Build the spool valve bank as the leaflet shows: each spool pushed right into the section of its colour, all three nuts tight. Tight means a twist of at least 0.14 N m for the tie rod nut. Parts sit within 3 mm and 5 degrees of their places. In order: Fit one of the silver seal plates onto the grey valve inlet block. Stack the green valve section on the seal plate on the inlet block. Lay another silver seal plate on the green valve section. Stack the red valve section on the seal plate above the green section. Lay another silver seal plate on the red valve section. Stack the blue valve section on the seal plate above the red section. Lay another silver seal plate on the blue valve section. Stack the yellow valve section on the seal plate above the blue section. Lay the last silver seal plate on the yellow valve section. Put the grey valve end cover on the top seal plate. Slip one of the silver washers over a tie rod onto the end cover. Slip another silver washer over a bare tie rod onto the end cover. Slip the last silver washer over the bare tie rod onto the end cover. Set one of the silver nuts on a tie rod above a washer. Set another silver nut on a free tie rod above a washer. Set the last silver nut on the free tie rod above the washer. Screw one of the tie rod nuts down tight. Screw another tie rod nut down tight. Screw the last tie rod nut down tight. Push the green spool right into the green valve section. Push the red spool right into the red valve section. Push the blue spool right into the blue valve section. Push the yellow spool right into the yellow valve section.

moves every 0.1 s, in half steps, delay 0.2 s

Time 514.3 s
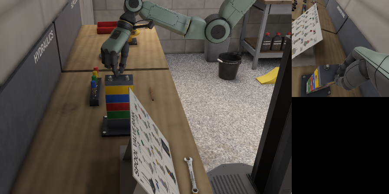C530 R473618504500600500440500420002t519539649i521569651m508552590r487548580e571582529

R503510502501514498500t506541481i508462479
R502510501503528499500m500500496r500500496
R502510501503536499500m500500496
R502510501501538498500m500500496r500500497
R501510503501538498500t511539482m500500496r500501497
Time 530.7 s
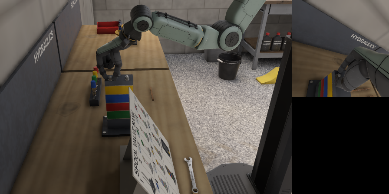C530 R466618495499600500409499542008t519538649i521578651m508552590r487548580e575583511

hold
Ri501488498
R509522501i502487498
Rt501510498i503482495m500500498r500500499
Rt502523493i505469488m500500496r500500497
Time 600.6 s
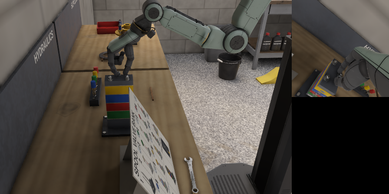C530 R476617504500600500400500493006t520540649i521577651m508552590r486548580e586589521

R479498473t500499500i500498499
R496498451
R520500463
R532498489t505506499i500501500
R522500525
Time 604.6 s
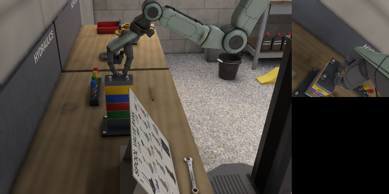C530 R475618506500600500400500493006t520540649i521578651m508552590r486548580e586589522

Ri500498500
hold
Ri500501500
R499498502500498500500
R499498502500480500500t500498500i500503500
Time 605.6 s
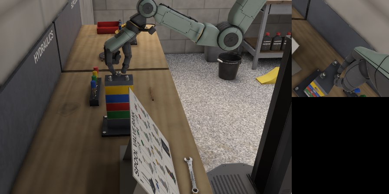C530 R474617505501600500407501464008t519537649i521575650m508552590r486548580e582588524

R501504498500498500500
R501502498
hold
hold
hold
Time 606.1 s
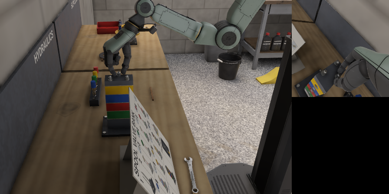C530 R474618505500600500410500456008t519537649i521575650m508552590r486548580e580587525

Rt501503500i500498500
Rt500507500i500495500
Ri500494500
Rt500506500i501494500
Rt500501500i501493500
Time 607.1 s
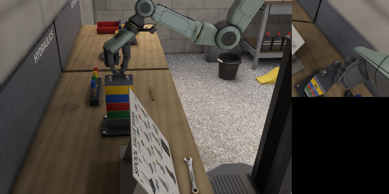C530 R474618505500600500410500456000t520543649i522569650m508552588r486549578e580587525

Rm500500496r500500497
Rm500500496r500500497
Rm500500496r500501497
Rm500500496r500501497
hold
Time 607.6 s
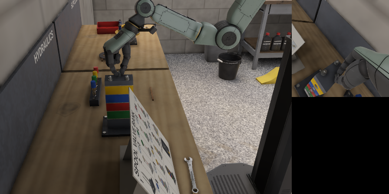C530 R474618505500600500410500457000t519544649i522569650m508552582r486549573e580587525

R500500500500502500500m500501497r500501497
R500500500500514500500
R500500500500526500500
R500500500500532500500m500501498r500501498
R500500500501534498500
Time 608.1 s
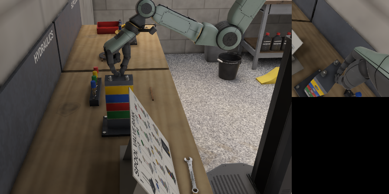C530 R474618505500600499407500463000t519544648i522568650m508553577r486550569e581587525

R500500500501536498500
R499500502502534501500t510539482r500501500
R501500503502534501500
R501500503501534498500
R501500503501534498500t513539481i507464481
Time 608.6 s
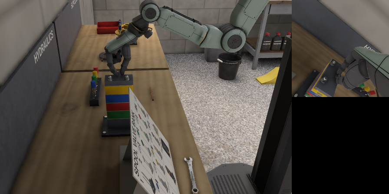C530 R474618505500600499400500492000t514544648i522568650m508554576r486551567e584589522

R501500503503534499500
R502500504502536501500
R502500504500536500500t516539481
R502500504501534498500
R502500504501534498500t518538482i506466482
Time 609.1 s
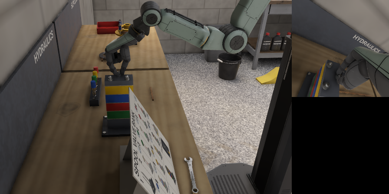C530 R474618504499600499404500529000t512545647i523567650m508554575r486552567e584589518

R502500504501534498500
R502500504501536498500t519539481
R502500504501536498500
R503500502502534497500
R503500502502534497500t520539480
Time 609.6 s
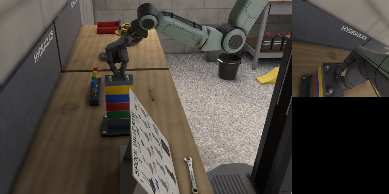C530 R474618505499600499419500558000t512544648i523567649m508554575r486552567e581586514

R505500503501536498500
R505500503501536498500t521540480
R505500503499534497500
R505500503499526497500
R502498501500492500500t522540480i506467483
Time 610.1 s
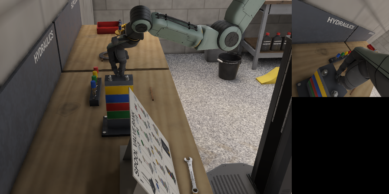C530 R474618505499600500439500580000t512544648i523567649m508554575r486552567e575583510

hold
R502498501500496500500
hold
Rt521541479
Rt516529488i504475489
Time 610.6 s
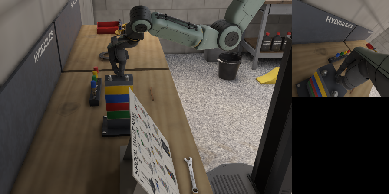C530 R474618505499600500442500581000t515544648i523567650m508554575r486552567e575582509

Rt505509498i501492498
Rt500499500i501500500
Ri500501500
Rt501500500
Rt501500500i499501500
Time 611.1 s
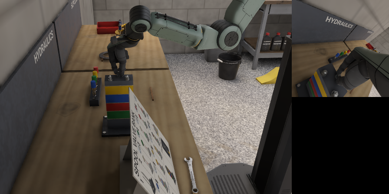C530 R474618505499600500442500581000t513542648i523569650m508554575r486552567e574582509

Rt501498499i499502499
Rt503493499i499507499m500500502r500498504
Rt505493500i498508499m500499508r500499506
Rt504497501i499505500m500499506r500499506
Ri500500501m500499509r500499506
R500498500i500498501r500499505
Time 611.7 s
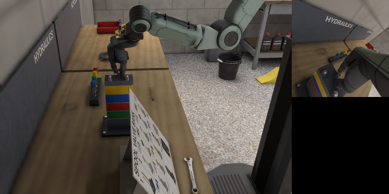C530 R474618505499600500442500582011t517535648i521577649m508553580r486551572e574582509

R500496500t501501500m499500506r500498505
R500494500
R500494500
hold
hold
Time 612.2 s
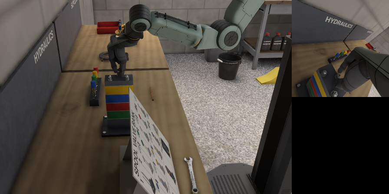C530 R474617505499600500442500582009t519536649i521576650m508552589r486548579e574582509

R500500500500496500500m500500501
R500500500500484500500
R502500501500468500500
R503500502500452500500
R503500502500444500500
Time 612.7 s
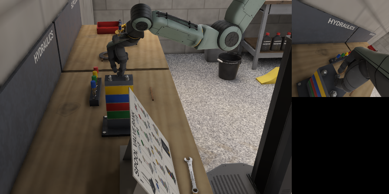C530 R474617505500600500435500576009t519536649i521576650m508552590r486548579e575583510

R501500503500452500500
R499502502500464500500
R500506500500480500500
R500506500
R501504498
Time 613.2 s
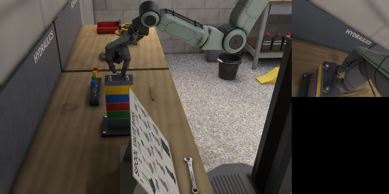C530 R474617505500600500410500543009t519536649i521576650m508552590r486548579e582587515

R500504500
R500502500
hold
hold
Rt500503500i500496500
Rt500504500i500494500
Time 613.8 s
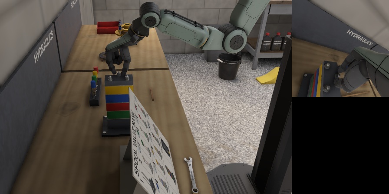C530 R474618505500600500409500542009t519536649i521576650m508552590r486548579e583588516

Rt500504500i501494500
Rt500504500i501493500
Rt500504500i501493500
Rt500502500i500498499
Rt502513496i503484494m500500498r500500499
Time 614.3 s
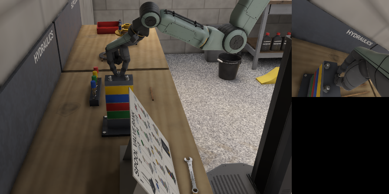C530 R474618505500600500409500542002t519541649i521570651m508552590r486548579e583588516

Rt503528489i505470486m500500496r500500497
Rt505538482i508460479r500500496
Rm500500496
Ri506460478m500500496r500500497
Rt505537482r500500497
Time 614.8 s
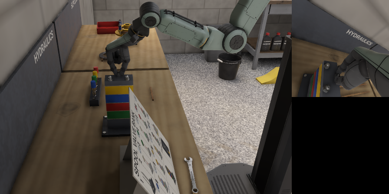C530 R474618505500600500410500543000t520543648i523568651m508552586r486548576e583588516

Rm500500496r500500497
Rm501500496r500501497
hold
Rm500500497r500501497
hold
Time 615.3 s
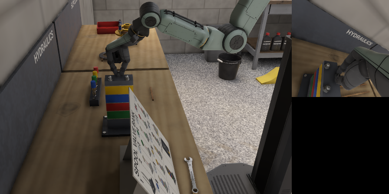C530 R474618505500600500410500543000t519543648i522568651m508552580r486549571e583588516

R500502500500508500500m500501498r500501498
R500500500500522500500
R501500498498530499500i507461479m500501498r500502499
R500500500498534499500
R502500501501534498500
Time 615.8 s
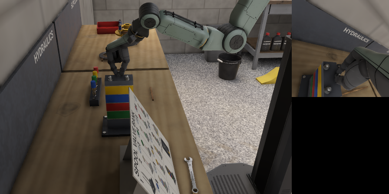C530 R474618505499600500415499552000t518544648i522568651m508553577r486550569e582587515

R502500501501534498500
R502500501501534498500t510536483r500500499
R502500501501534498500
R503500502501536498500t513536483
R503500502500536500500
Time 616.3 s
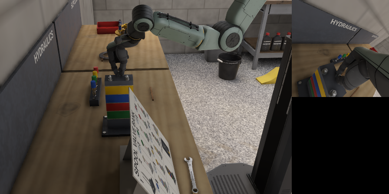C530 R474618505500600500434500575000t514544647i523568650m508554575r486552568e576584510

R504500500500534500500
R504500500501534498500t517537483
R506500501499528497500
R506500501t519536483
Rt520537482
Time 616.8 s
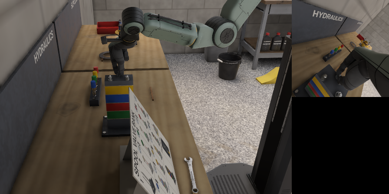C530 R473618505499600500464499593000t510545647i524566650m508554575r486552567e569578506

Rt521537482i506464480
hold
R503498499500500500500t522537482
hold
Rt524537482
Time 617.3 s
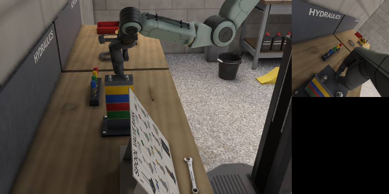C530 R473618505499600500467500594000t510545647i524566650m508554575r486552567e568577506

hold
R500498500500500500500
Rt525538481i507464481
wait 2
R500500500500500500500
Rt526538480i508465481
hold
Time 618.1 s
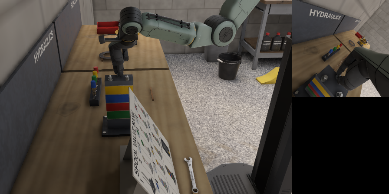C530 R473618505499600500467500594000t511544647i522566650m508554575r486552567e568577506

hold
Rt500528486i507467482
Rt494521490i506472485m500500501
Rt489509496i504479490r500500501
Rt489505497i503484493m500500502r500499502
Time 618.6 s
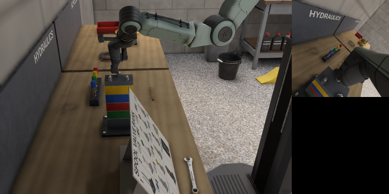C530 R472617505498600500467500594000t535559642i523560648m508554575r486552567e567577506

R509506496t491503497i502487494m500500502r500499502
R513508498499502497500t490494500i499497498m500500502r500498505
R514508499500502496500t489483503i497512502m500499508r500499506
Rt489477505i496519504m500499506r500499507
Rt492481504i496519504m500499509r500499507
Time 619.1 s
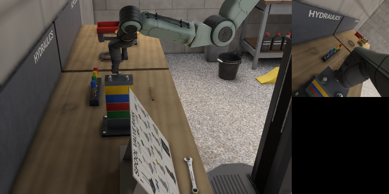C530 R473617505498600500468500595000t533554642i523561648m508554578r487550571e567577506

Rt495490502m500500506
Rt497498501i498503500m500500504
Rt498501501i499499500
Rt499502501
R500498500t499502501
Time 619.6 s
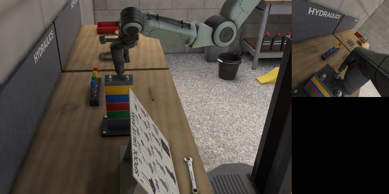C530 R474618505500600500468500595015t521533647i520581652m508552589r487548579e568577506

R500496500
R500494500
R500494500t500501500
hold
hold
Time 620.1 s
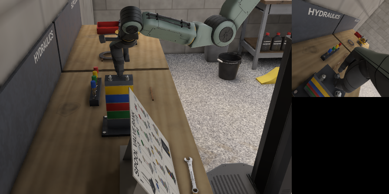C530 R474617505500600500468500595012t520535648i520580653m508552589r487548579e568577506

R500482500500498500500
R498466499500492500500
R495472497500480500500
R492488493500466500500t499501500
R488494488500454500500
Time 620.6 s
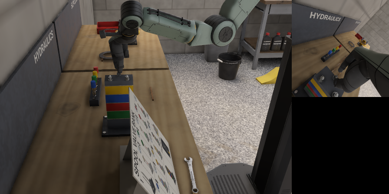C530 R474612505500600500463500593012t520535648i520580653m508552589r487548579e567577506

R484496484500448500500
R482498480500444500500
R482502475500442500500
R484504476497442501500
R485506477497446501500
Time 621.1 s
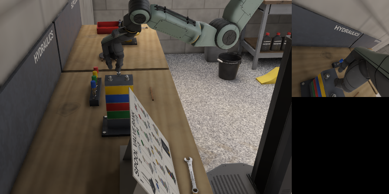C530 R470611500501600501425500566011t519536648i520580653m508552589r487548579e572581508

R490508482499454502500
R494510487499462502500
R498520492497478501500
R499530497497490501500
R500522500
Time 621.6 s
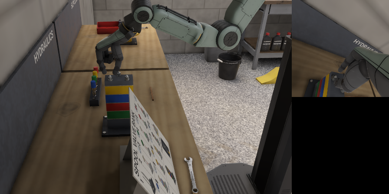C530 R467613495500600500404500527011t519536648i520580653m508552589r487548579e575583512

R500508500500500500500
hold
hold
R502502501500506500500
R502504501499510502500
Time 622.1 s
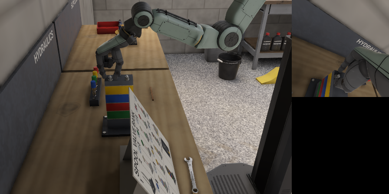C530 R467617495500600500403500525011t519536648i520580653m508552589r487548579e577584513

R501504498499508502500
R500504500
R500502500
Ri499499499
Ri499498498
Ri499497497
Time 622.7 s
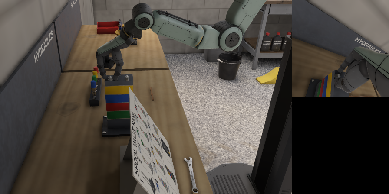C530 R467618495499600499405500530011t519536648i520580653m508552589r487548579e577584513

Ri500492499
Rt500503500i499495501
Ri499497501
R500502500501500498500t500503500i499494500
Rt500503500i500491499
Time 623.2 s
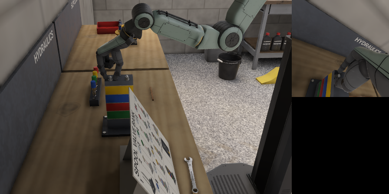C530 R467618495499600499405499530008t519538648i520576652m508552589r487548579e577584513

Rt500503500i501489498
Rt500503500
Rt500505499i501488497
Rt502520493i505474490m500500497r500500497
Rt504533486i508461481m500500496r500500496
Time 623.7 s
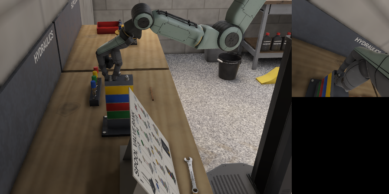C530 R467618495500600500405500530001t520541649i521570652m508552589r487548579e577584513

Rt505537483i508457477
Rt505537482i505457477m500500496r500500497
Rm500500496r500500497
Rt507537482m500500496r500500497
Rt507536483i509456477m500500496r500501497
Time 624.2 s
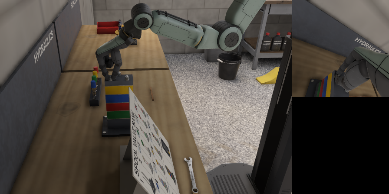C530 R466618495500600500405500530000t518543648i522567651m508553584r487549575e577584513

Rm500500496r500501497
hold
R502502501500502500500m500501497r500501497
R502502501500514500500
R502502501500528500500
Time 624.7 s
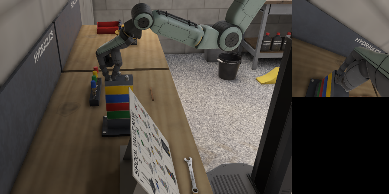C530 R467618495500600500405500530000t518543648i521568652m508553578r487550570e577584513

R502502501500534500500t508535483r500502499
R502502501501536498500
R503502502501536498500
R503502502501536498500
R503502502501536498500t512536483
